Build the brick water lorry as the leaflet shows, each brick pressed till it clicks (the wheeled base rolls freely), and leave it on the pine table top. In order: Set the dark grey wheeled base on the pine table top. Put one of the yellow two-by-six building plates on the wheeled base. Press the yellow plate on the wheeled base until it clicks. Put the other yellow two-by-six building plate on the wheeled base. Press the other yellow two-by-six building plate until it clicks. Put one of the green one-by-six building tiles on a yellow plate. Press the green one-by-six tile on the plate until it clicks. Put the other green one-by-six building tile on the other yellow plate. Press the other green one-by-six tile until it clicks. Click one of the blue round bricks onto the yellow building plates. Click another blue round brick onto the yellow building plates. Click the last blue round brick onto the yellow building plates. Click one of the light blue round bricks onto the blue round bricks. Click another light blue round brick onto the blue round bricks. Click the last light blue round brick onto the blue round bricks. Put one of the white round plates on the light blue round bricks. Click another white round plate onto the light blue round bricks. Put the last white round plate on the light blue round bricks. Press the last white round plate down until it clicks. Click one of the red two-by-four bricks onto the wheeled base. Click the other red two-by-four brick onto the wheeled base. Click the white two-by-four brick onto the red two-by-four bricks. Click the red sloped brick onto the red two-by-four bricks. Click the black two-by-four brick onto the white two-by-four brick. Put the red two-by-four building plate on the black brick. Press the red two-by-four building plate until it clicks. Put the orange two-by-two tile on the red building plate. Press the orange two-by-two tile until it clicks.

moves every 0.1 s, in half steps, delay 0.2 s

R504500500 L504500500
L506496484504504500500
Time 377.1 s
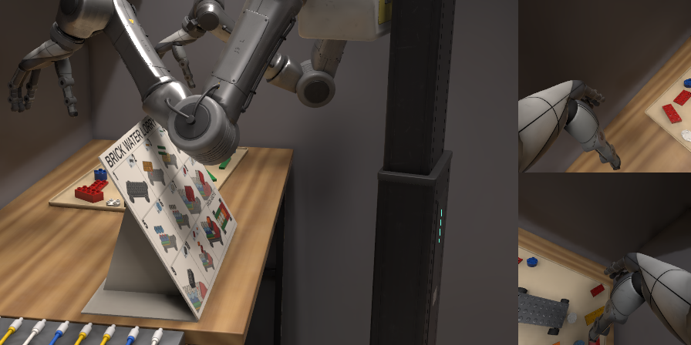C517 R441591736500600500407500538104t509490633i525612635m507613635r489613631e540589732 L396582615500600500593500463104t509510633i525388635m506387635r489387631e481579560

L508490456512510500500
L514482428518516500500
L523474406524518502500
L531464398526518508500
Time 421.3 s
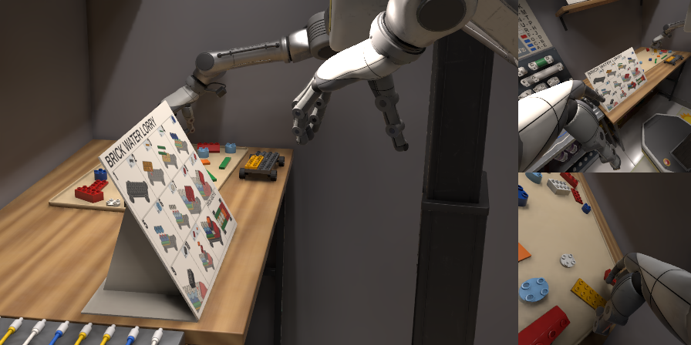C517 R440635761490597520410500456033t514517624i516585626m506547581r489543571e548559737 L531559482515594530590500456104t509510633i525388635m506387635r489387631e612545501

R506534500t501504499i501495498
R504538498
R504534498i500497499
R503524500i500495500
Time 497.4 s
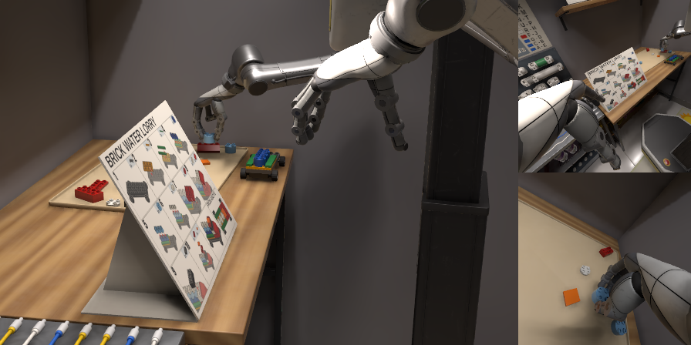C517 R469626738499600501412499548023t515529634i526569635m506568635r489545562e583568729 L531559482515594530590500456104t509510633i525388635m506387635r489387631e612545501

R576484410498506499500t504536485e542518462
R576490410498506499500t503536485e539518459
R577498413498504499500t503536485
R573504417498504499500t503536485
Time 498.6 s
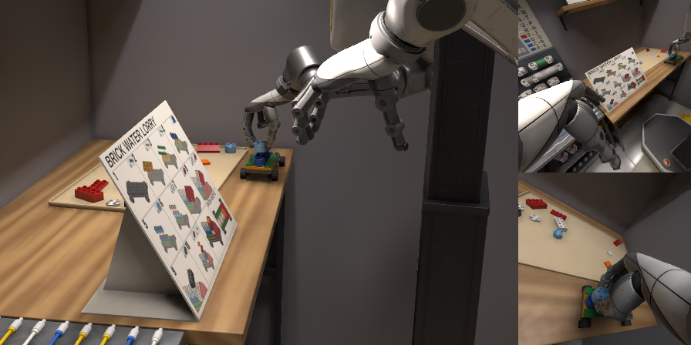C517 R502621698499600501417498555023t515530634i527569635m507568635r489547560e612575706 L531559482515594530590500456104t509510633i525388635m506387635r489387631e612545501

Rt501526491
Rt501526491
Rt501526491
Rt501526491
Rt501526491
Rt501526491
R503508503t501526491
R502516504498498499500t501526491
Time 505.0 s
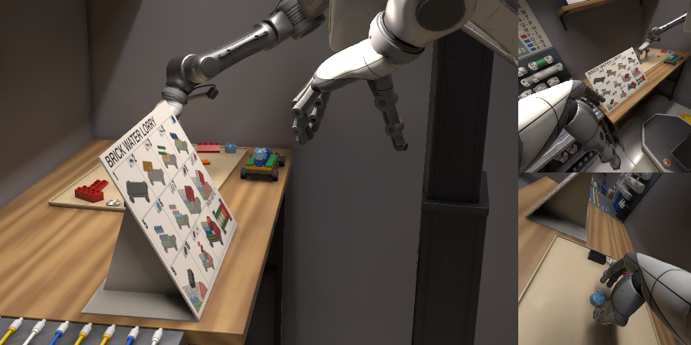C517 R443629677500600500449500414051t513517634i526585635m507585635r489544571e530546739 L531559482515594530590500456104t509510633i525388635m506387635r489387631e612545501

R501504498
hold
hold
hold
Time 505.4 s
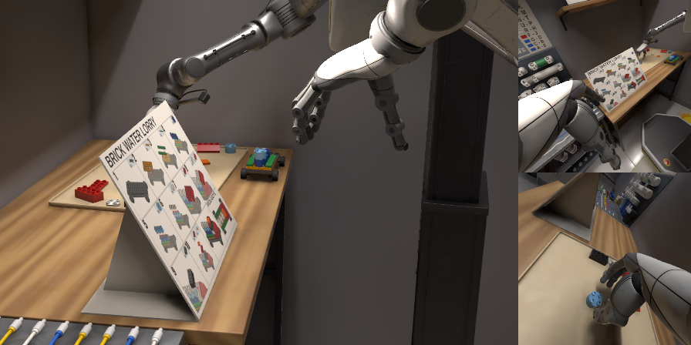C517 R440632676500600500455500411051t513517634i526585635m507585635r489544571e523546736 L531559482515594530590500456104t509510633i525388635m506387635r489387631e612545501

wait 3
R504500501
hold
R503500500
hold
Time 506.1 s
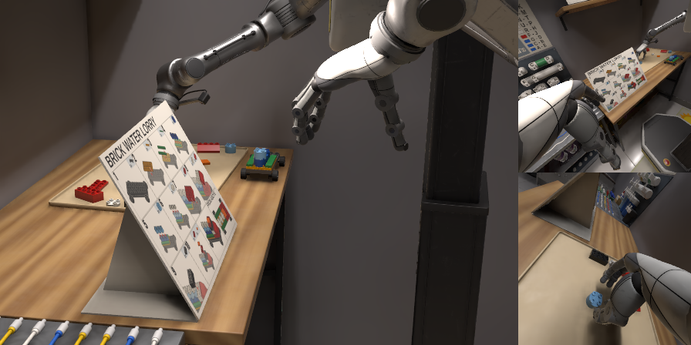C517 R440632676500600500455500411051t513517634i526585635m507585635r489544571e523546736 L531559482515594530590500456104t509510633i525388635m506387635r489387631e612545501

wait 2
R504514501t500503501i500497501m500497501
R504526501t501505501i500495501m500496501
R504530501i500495500m500496500
R504528501t501505500i500494500m500495500
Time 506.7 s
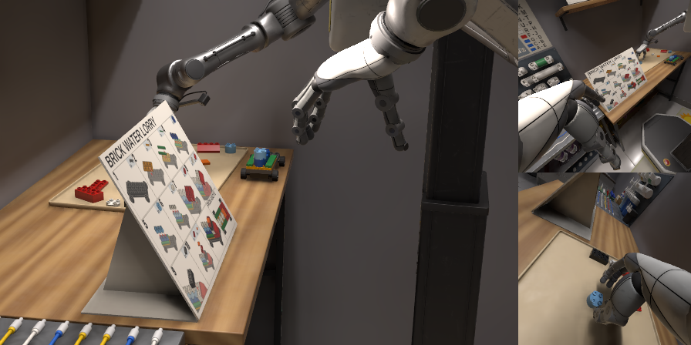C517 R440634676500600500455500411049t513518634i526584636m507583635r489544571e523546736 L531559482515594530590500456104t509510633i525388635m506387635r489387631e612545501

R503520500t501505500i500493500m500495500
R504510501i500494500m500495500
Rt501504500i500493500m500495500
R504502501t501505500i500493500m500495500
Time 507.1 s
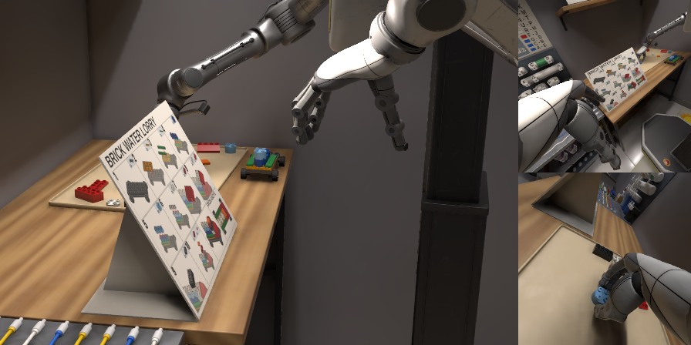C517 R440639676500600500455500411036t514525634i526576636m507577635r489544571e523549734 L531559482515594530590500456104t509510633i525388635m506387635r489387631e612545501

Rt501505500i500493500m500495500
Rt500501500i500498499m500495500
Rm500495500
Rt500502499i499496499m500499500
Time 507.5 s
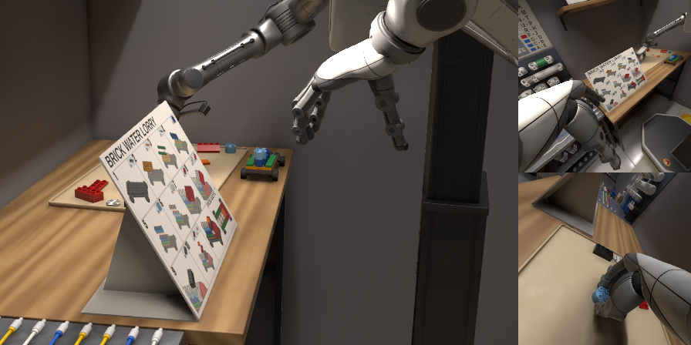C517 R441639676500600500455500411027t515528635i526570636m507571635r489544571e523549734 L531559482515594530590500456104t509510633i525388635m506387635r489387631e612545501

Rt502517496i498490498m500495498r500500499
Rt503530490i497484495m499489494r500500497
Rt504536487i497482494m499486493
Rt504535487i497481493m499486493r500500497
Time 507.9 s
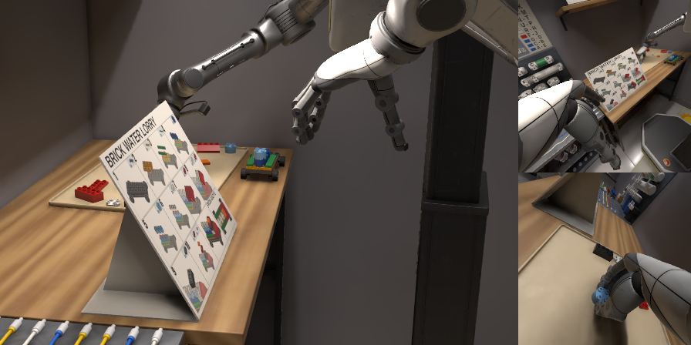C517 R441639676500600500455500411025t515528634i526569636m507569635r489544571e523549734 L531559482515594530590500456104t509510633i525388635m506387635r489387631e612545501

Rt504534487r500500497
R503496500500502500500t504535486i497480493m500486494r500500497
R504476501500504500500t504536486m500485494r500500497
R509452505500512500500t504536485m499485493r500501497
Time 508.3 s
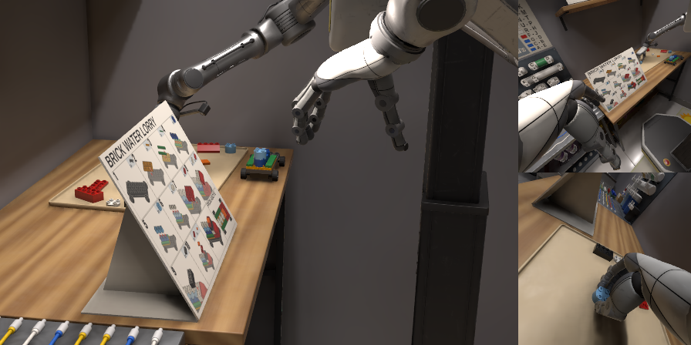C517 R441639676500600500455500411023t515529634i526569636m506569635r489544566e523549734 L531559482515594530590500456104t509510633i525388635m506387635r489387631e612545501

R534442516500530500500t504537485i496479492m499484493r500501497
R561444527500548500500t504537485r500501497
R582456537500558500500t504537485i496478492
R593470542499562502500t504537485r500501498
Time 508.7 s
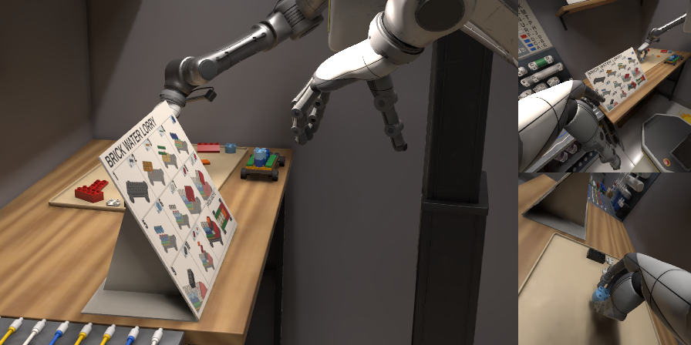C517 R445629678500600500441500419023t515530634i526569636m507569635r489545563e529546739 L531559482515594530590500456104t509510633i525388635m506387635r489387631e612545501

R596476545499562502500t504537485
R596478545499560502500t504537485r499502499
R595478546500560500500t504537485
R595480546502562501500t504537485
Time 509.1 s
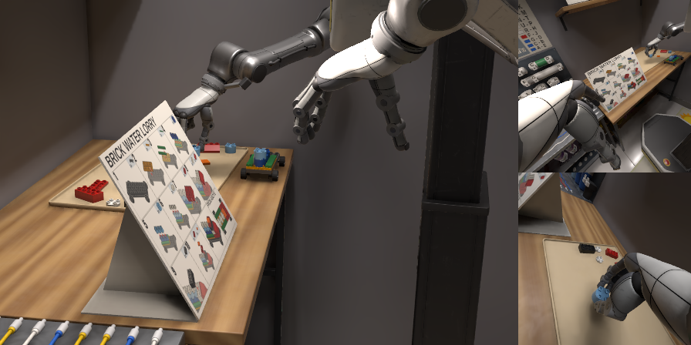C517 R463620687499600500412499453023t515530634i526569636m507569635r489546560e558551744 L531559482515594530590500456104t509510633i525388635m506387635r489387631e612545501

R597486548502562501500t504537485
R599494548500560500500t504537485
R599500548501560498500t503537485
R596506545503558500500t503537485
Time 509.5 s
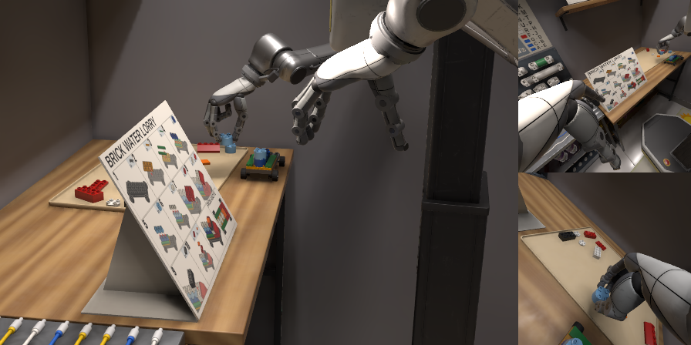C517 R483616697498600499400498496023t515530634i526569636m507569635r488547560e587556739 L531559482515594530590500456104t509510633i525388635m506387635r489387631e612545501

R579514537503546500500t503537485
R558520527501530498500t503537485
R532516515501516498500t503537485
R513510506t503537485
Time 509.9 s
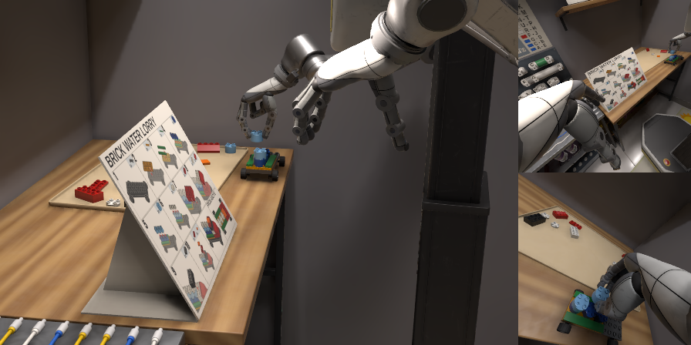C517 R501616706498600500405498532023t515530634i526569636m507569635r488547560e610559727 L531559482515594530590500456104t509510633i525388635m506387635r489387631e612545501

Rt503537485
Rt503537485
Rt503537485
Rt503537485
Rt503537485
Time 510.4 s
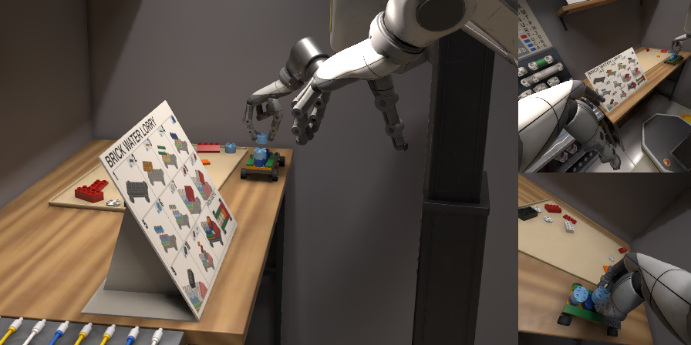C517 R503618707499600501407499536023t515530634i526569636m507569635r488547560e614559724 L531559482515594530590500456104t509510633i525388635m506387635r489387631e612545500

R503504503t503537485
Rt503537485
Rt503537485
Rt503537485
Rt503537485
Rt503537485
Rt503537485
Rt503537485
Rt503537485
Rt503537485
Rt503537485
Rt503537485
R504510501496498502500t503537485
R504524501492496503500t503537485
R503530500492496503500t503537485
R501522498t503537485
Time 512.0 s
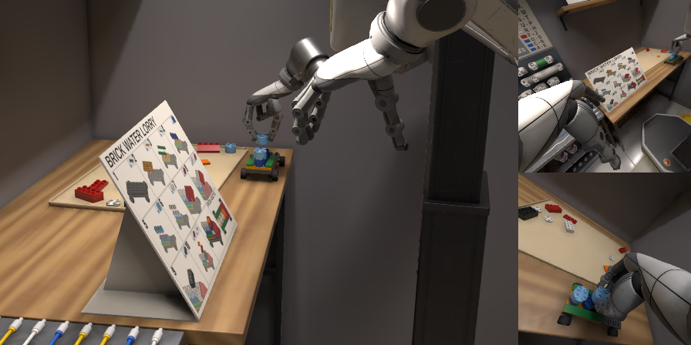C517 R503619707499600500407499536023t515530634i526569636m507569635r488547560e614559724 L531559482515594530590500456104t509510633i525388635m506387635r489387631e612545500

R501514498t503537485
R501510498t503537485
R503508500t503537485
R503508500t503537485
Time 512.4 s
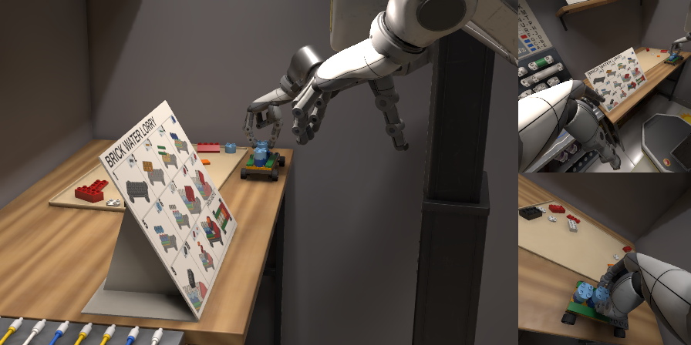C517 R503623706498600496406499534023t515530634i526569636m507569635r488547560e615560723 L531559482515594530590500456104t509510633i525388635m506387635r489387631e612545501

Rt503537485
Rt503537485
Rt503537485
Rt503537485
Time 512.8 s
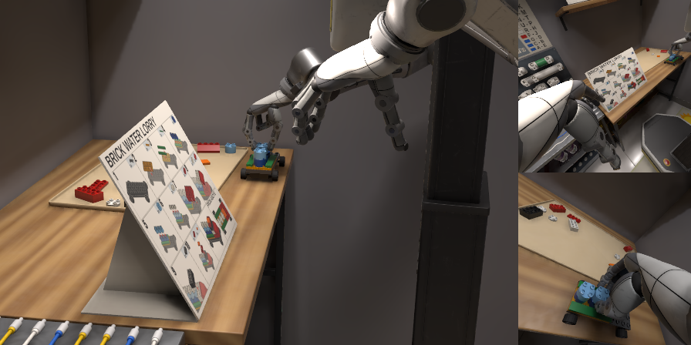C517 R503624706498600496406499534023t515530634i526569636m507569635r488547560e615560722 L531559482515594530590500456104t509510633i525388635m506387635r489387631e612545500

Rt503537485
R504504501t502537485
R504508501t502537485
R503510503t502537485
R500506503t502537485
R502506501t502537485
R506506502t502537485
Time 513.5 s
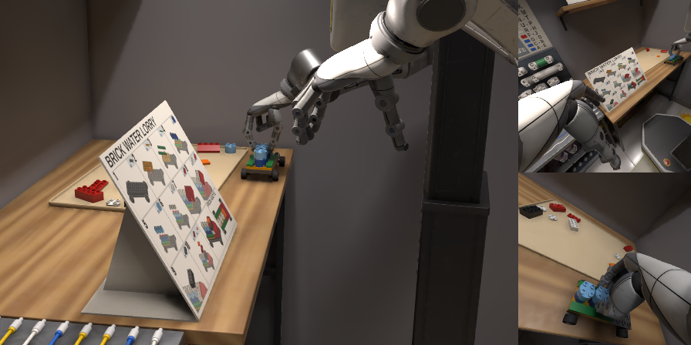C517 R503625706497600496406499534023t515530634i526568636m507569635r488547560e615561722 L531559482515594530590500456104t509510633i525388635m506387635r489387631e612545500

R507510501t502537485
R504516501501500498500t502537485
R503522500t502537485
R503524500t502537485
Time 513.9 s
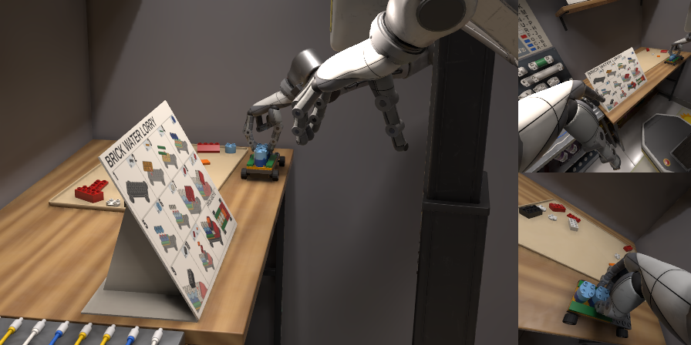C517 R503625706497600496406499534023t515530634i526568636m507569635r488547560e615561722 L531559482515594530590500456104t509510633i525388635m506387635r489387631e612545500

R504524501t502537485
Rt504538484i496479492m499484493
Rt504538484
Rt504538484
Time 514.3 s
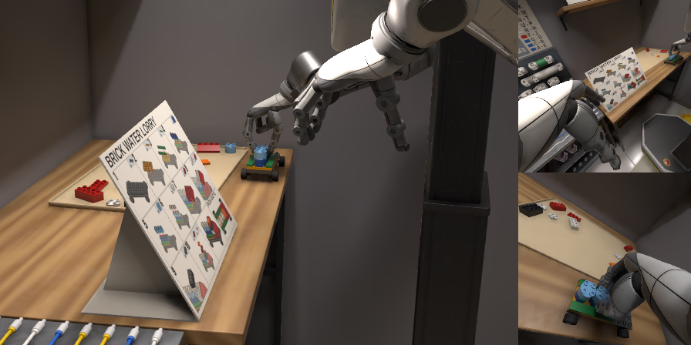C517 R503626706497600497406499534022t515529634i526568636m507568634r488547560e615562721 L531559482515594530590500456104t509510633i525388635m506387635r489387631e612545501

Rt504538484
R506520502t502520494i498490497m499492497
R505514504t500500501i500500501m500499500
R505508504497500500500t500499500i500501500m500501500
R506500502
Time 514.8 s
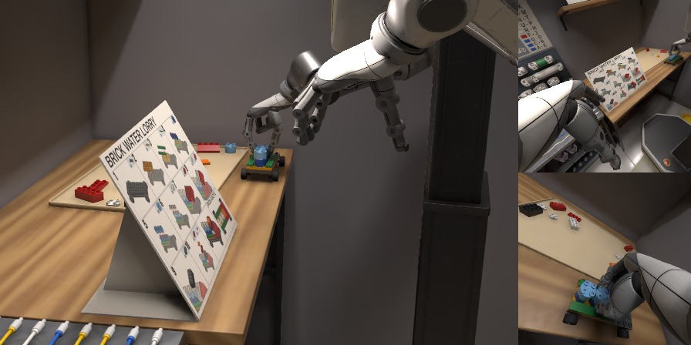C517 R503626706498600497406499534023t515529634i526568636m507568634r488547560e614562721 L531559482515594530590500456104t509510633i525388635m506387635r489387631e612545500

R506496500t500501499i500501499m500501500
Rt500500499m500501500
Rt500497500i500505500m500505500
Rt499494500i499511499m500510500r500498505
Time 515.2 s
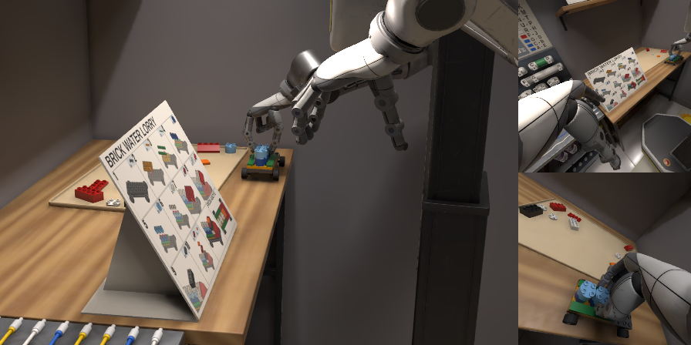C517 R503626706498600496406499534028t515526634i526570636m507570635r488547560e615561722 L531559482515594530590500456104t509510633i525388635m506387635r489387631e612545500

Rr500499505
R503502503t500498500i499505500m500505501r500499506
R503496503r501499506
R503480503t500497500i500503500m500504500
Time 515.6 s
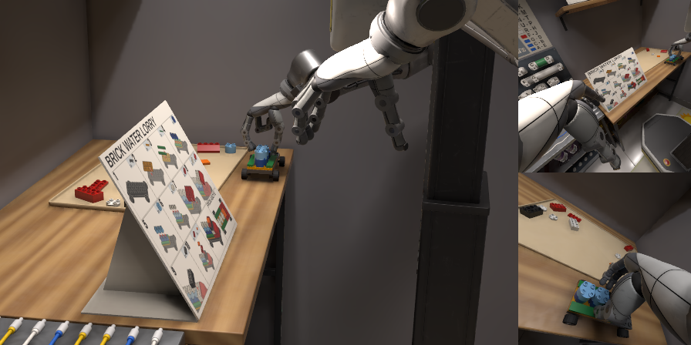C517 R503625706498600496406499534042t514521634i526580635m507579635r488546564e615561722 L531559482515594530590500456104t509510633i525388635m506387635r489387631e612545500

R501466508500506500500t499495500i500504500m500505500r501498504
R491466529500522500500t499496500r500499502
R480476549501538498500i500502500
R476488561500548497500
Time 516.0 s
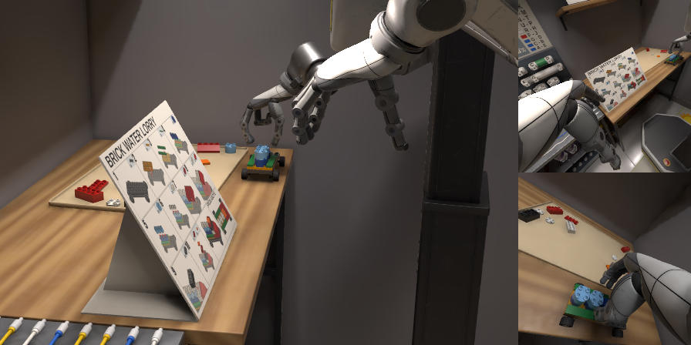C517 R503620707497600496407499537049t513518634i525583635m507583635r490544570e615559723 L531559482515594530590500456104t509510633i525388635m506387635r489387631e612545500

R473498567500554497500e435550486
R473504570501556498500
R473508570503556497500
R475516568503556497500
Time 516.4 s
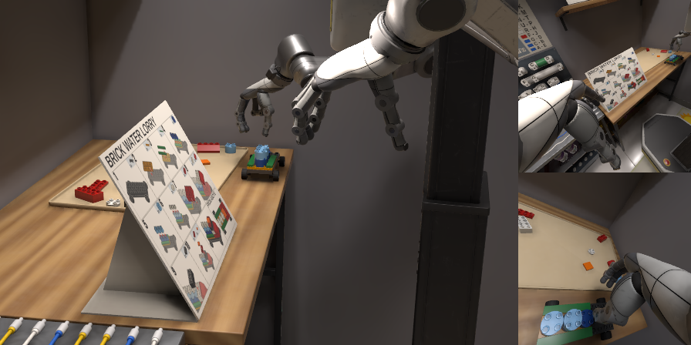C517 R497617721497600496426501568051t513517634i525584635m507585635r489544571e609566720 L531559482515594530590500456104t509510633i525388635m506387635r489387631e612545500

R473520567503556497500
R473524567503556497500e402544481
R473526567503556497500e397536484
R473526567504556498500e394530484
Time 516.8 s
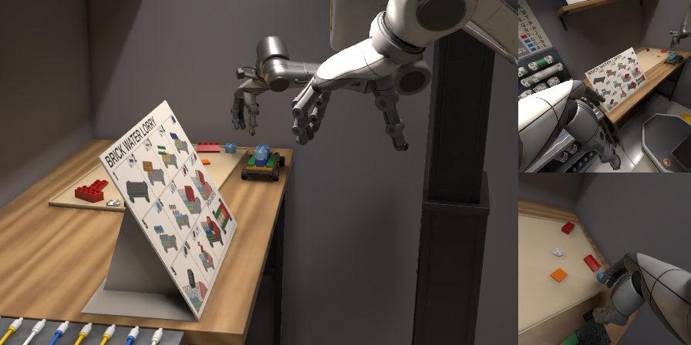C517 R491620735498600497460502592051t513517634i525585635m507585635r489544571e595576714 L531559482515594530590500456104t509510633i525388635m506387635r489387631e612545501

R473526564503556497500e390524486
R474526565503556497500e386516487
R477530560501554498500e390510489
R482536545501542498500
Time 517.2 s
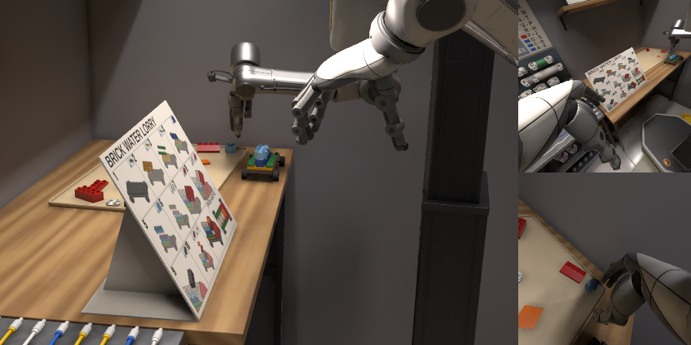C517 R485625749499600499500501600051t513517634i525585635m507585635r489544571e577583711 L531559482515594530590500456104t509510633i525388635m506387635r489387631e612545501

R489534528501528498500
R497522513503514500500
hold
hold
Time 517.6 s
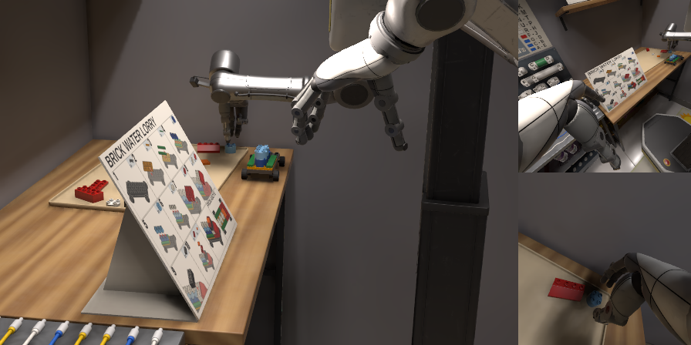C517 R481632757500600499528501596051t513517634i525585635m507585635r489544571e562584709 L531559482515594530590500456104t509510633i525388635m506387635r489387631e612545501

hold
hold
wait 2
R503514503t500502500i500498500m500498500
R503526503t501505500i500495500m500495500
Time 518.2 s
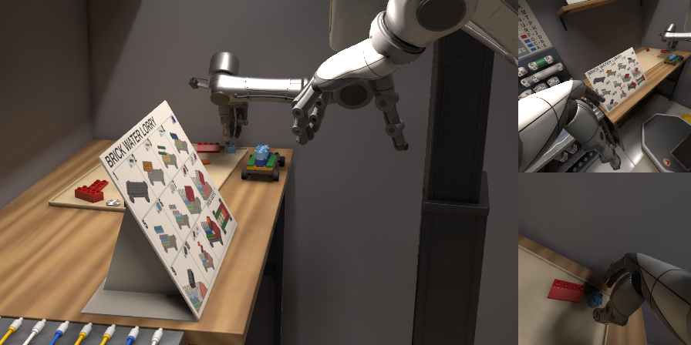C517 R481632758500600500528500596051t513517634i525585635m507585635r489544571e562584708 L531559482515594530590500456104t509510633i525388635m506387635r489387631e612545501

R503530500
R503526500t501504500i500495500m500495500
R503518500t501504500i500495500m500495500
R502510501m500495500
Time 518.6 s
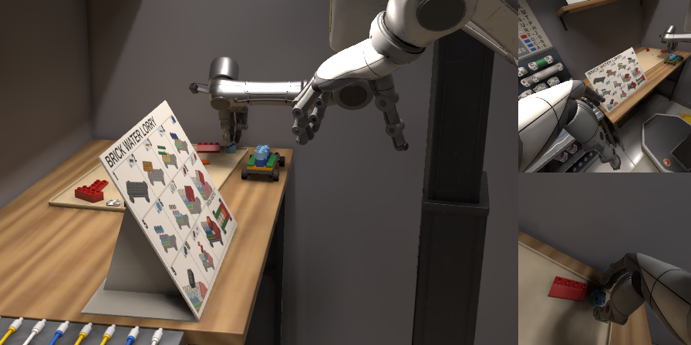C517 R481636758500600500528500596043t514521634i525581635m507581635r489544571e561585707 L531559482515594530590500456104t509510633i525388635m506387635r489387631e612545501

Rt500503500i500496500m500495500
Rt501503500i500495500m500495500
Rt501503500m500495500
R504502501t501504500i500495500m500495500
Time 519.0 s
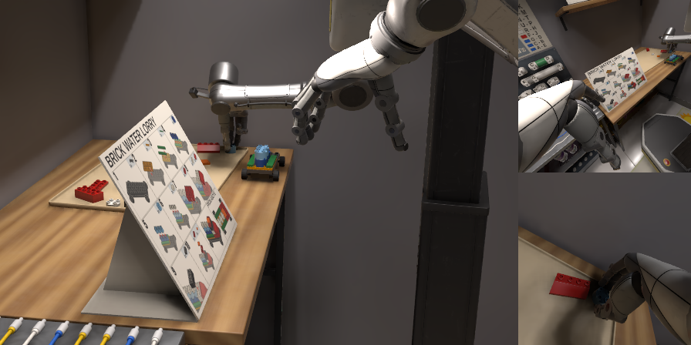C517 R481638758500600500528500596034t514525634i525576635m507575635r489544571e561585707 L531559482515594530590500456104t509510633i525388635m506387635r489387631e612545501

Ri500495500m500495500
Rt500499500m500500499
Rt500502500i500499500m500498499
Rt502518496i499494498m500492497r500500498
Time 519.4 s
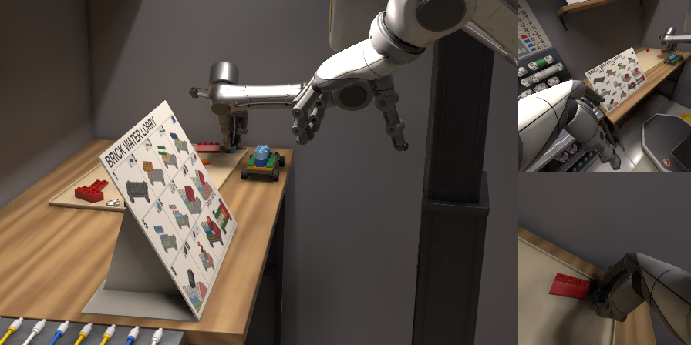C517 R481638758500600500528500596027t515527634i525570635m507570636r489544571e561585707 L531559482515594530590500456104t509510633i525388635m506387635r489387631e612545501

Rt503530491i498489496m499487495r500500497
Rt503528491i498488496m499487495r500500497
Rt503527491i498486495m499485494r500500497
Rt503527491r500500497
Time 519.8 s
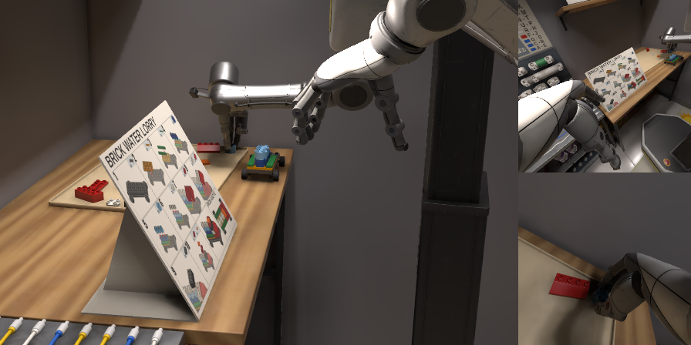C517 R481638758500600500528500596024t515529634i525569635m507569635r489544569e561585707 L531559482515594530590500456104t509510633i525388635m506387635r489387631e612545501

R503486500500498500500t503528490i498485495r500500497
R503462500500492500500t503529490m500485494r500501497
R509446489500474500500t503530489r500501497e516488525
R517440475500456500500t503531489i498484495m499484493r500501497e546484533
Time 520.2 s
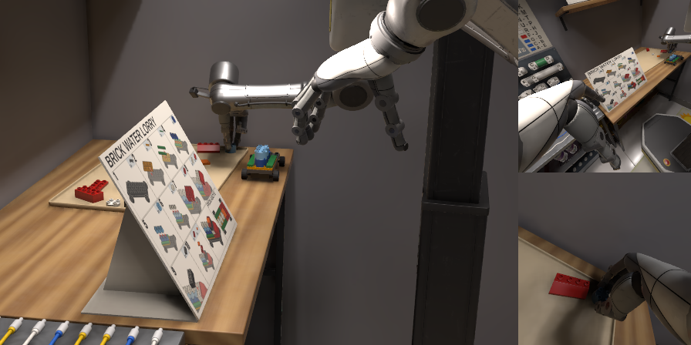C517 R481637758500600500527500596023t515529634i526569635m506569635r489544566e561585707 L531559482515594530590500456104t509510633i525388635m506387635r489387631e612545501

R526448462500444500500t503535486i497482494m499482492r500501497
R534460450500440500500t504536485i497481493m499481491
R536468441499440502500t504536485r500501499
R536468441499440502500t504536485r500501499e571468528
